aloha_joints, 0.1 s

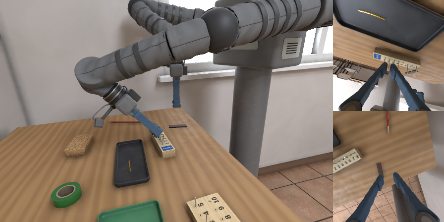R joints 107 26 -120 129 -112 77 -75, 345 -91 899, -2 -5 -100, -47 -88 5, 30. L joints 82 -2 -108 37 -117 140 -19, 511 56 868, -63 14 -77, -12 -99 -9, 8. Camera 729 560 1128, -43 -84 -33, -88 47 -5
[1.426, -0.036, -1.883, 0.649, -2.042, 2.437, -0.334, 0.06, 1.863, 0.450, -2.097, 2.258, -1.957, 1.351, -1.305, 0.24]

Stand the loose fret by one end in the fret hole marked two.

[1.461, -0.016, -1.881, 0.696, -2.033, 2.459, -0.323, 0.07, 1.863, 0.450, -2.097, 2.258, -1.957, 1.351, -1.305, 0.24]
